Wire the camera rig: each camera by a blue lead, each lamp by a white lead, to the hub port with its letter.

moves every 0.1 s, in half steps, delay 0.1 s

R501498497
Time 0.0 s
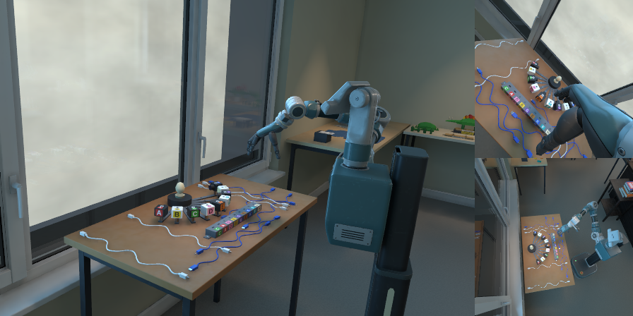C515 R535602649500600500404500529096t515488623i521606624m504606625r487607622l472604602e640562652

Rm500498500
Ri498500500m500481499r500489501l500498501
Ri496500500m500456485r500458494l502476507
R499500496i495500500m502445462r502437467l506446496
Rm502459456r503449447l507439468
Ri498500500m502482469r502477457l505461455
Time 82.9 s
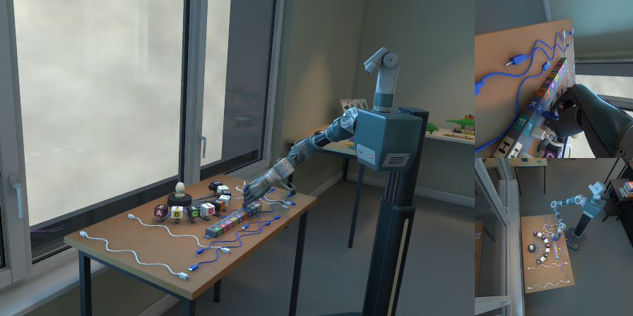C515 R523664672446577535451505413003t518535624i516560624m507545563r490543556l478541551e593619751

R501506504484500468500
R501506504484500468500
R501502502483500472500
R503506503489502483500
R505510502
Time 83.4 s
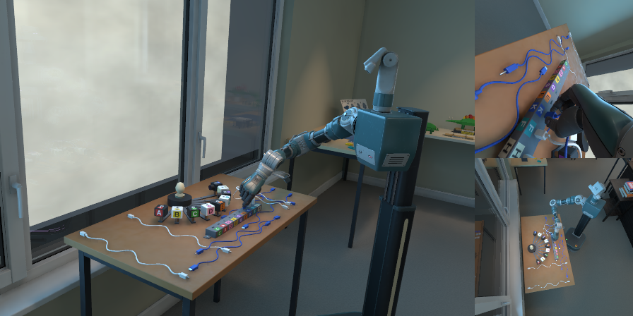C515 R523664672469592522453505412003t518535624i516560624m507545563r490543556l478541551e590613754

R505512502500500496500
R505516502
R504518505
R502520506t501532485i506469485
R503520507
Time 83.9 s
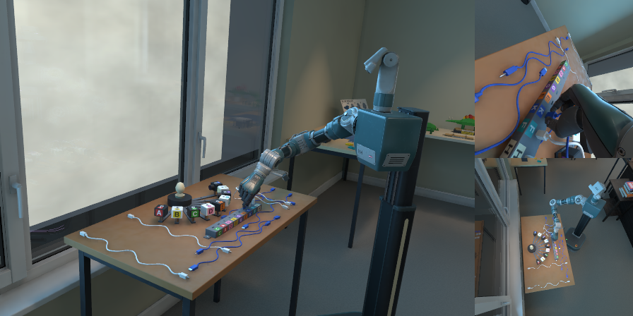C515 R523665672471594520453504412003t518535624i516560624m507545563r490543556l478541551e589613754

R507522508
R509522507
R510518505
R509516501i507467483
R506516500
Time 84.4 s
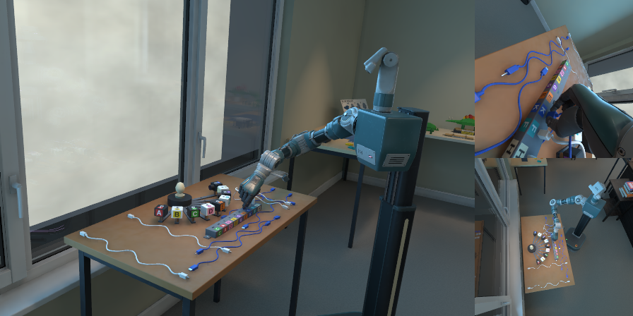C515 R523666673471594519453504412002t517536623i515561625m507545563r490543556l478541551e590613755

R504516500
R503516501
R501516504
R502516506
R504516505
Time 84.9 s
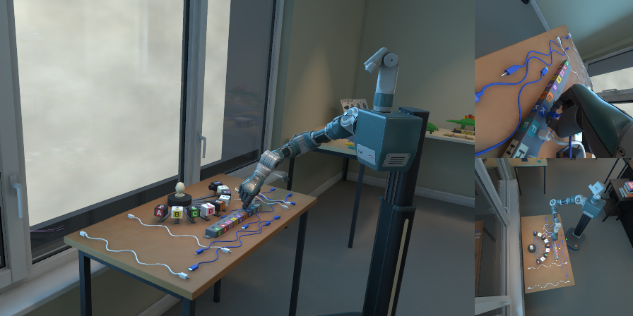C515 R523666672471594520453504412002t516536623i515561625m507545563r490543556l478541551e590614754

R506516504
hold
R506516504
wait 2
R504510500t501517494i503482494
R502504499t500501500i500499500
R502502499t500499500i500501500
